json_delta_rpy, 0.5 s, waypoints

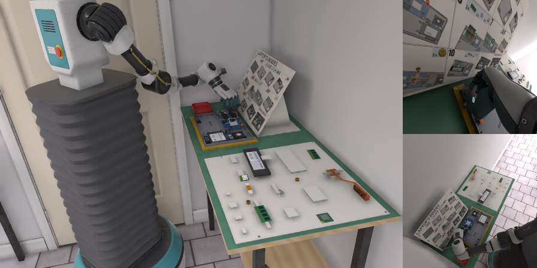R 532 -299 19, 0 -7 -100, 1 -100 7, 1, tips 17 34 106, 19 57 108, 6 43 68, -10 41 61, -21 40 55. Base. Camera -635 -1134 642, 66 59 -46, 64 -77 -7

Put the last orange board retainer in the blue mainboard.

{"arm": {"position": {"x": 0.8, "y": -0.4, "z": -1.4}, "grip": 0.00, "thumb": {"thumb_x": 0.2, "thumb_y": 2.2, "thumb_z": -0.7}, "index": {"index_x": 0.3, "index_y": -2.4, "index_z": -1.1}, "middle": {"middle_x": 0.0, "middle_y": 0.0, "middle_z": 0.4}, "ring": {"ring_x": -0.2, "ring_y": -0.3, "ring_z": 0.4}, "little": {"little_x": 0.4, "little_y": 0.0, "little_z": -0.1}}, "base": {"forward": 0.1, "left": 0.0, "turn_left": 0.0}}
